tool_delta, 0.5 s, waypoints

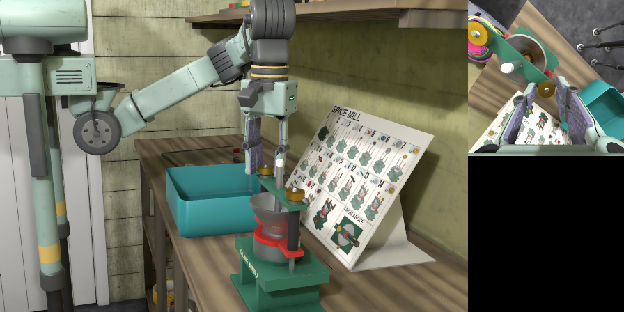R 60 226 804, 0 100 0, -85 0 53, 37. Base. Camera 448, 0 25 97, 100 -1 0

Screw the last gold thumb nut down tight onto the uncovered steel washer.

R500500500500500459480 B500500500
